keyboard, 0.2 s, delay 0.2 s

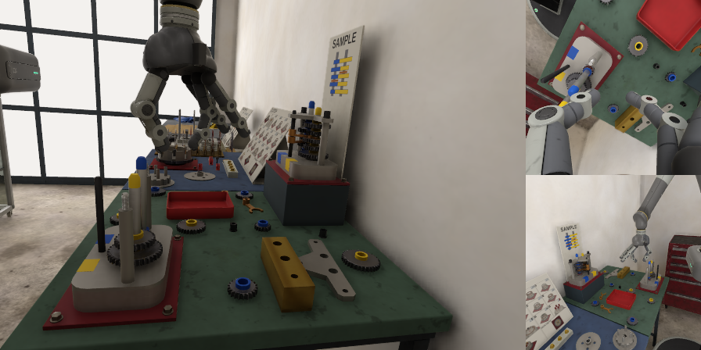R -139 84 541, 1 100 0, 70 -1 71, 38, tips 0 -32 175, 30 124 157, 0 29 178, -30 125 157. Base. Camera 300, 2 25 97, 100 -8 0

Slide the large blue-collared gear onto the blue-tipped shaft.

> d15 f19 w47 q9 z2
